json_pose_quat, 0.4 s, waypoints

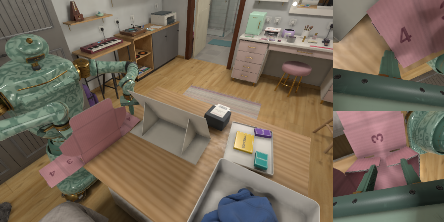R 460 -102 83, -8 0 -100, -99 6 8, 53. L 476 281 27, -2 1 -100, -74 -67 1, 0. Base. Camera 1172 -288 727, -47 63 -62, 81 58 -2
{"right": {"position": [0.460, -0.102, 0.083], "rotation": [0.027, 0.684, -0.729, -0.029], "gripper": 0.053}, "left": {"position": [0.476, 0.281, 0.027], "rotation": [0.001, -0.914, 0.407, 0.010], "gripper": 0.000}, "base": [0.000, 0.000, 0.000]}

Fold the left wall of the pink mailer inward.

{"right": {"position": [0.462, -0.103, 0.072], "rotation": [0.030, 0.684, -0.728, -0.030], "gripper": 0.054}, "left": {"position": [0.477, 0.259, 0.062], "rotation": [0.000, -0.913, 0.407, 0.010]}}
